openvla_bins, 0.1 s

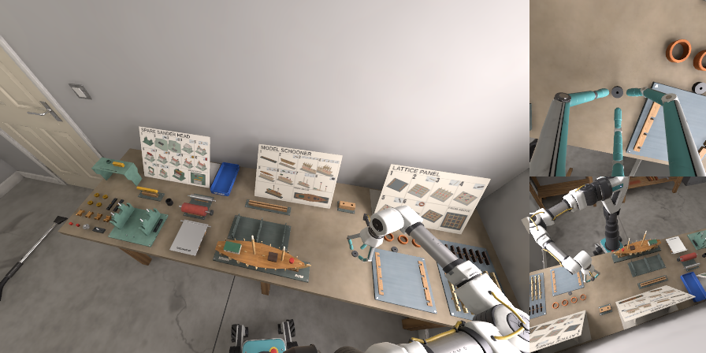R 425 337 983, 1 62 79, 89 36 -29, 40, tips 0 -26 200, 22 13 200, -23 14 200. Camera 1030, -1 -62 -78

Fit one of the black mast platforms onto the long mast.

128 131 132 128 128 128 58 128 128 128 128 128 128 128 128 128
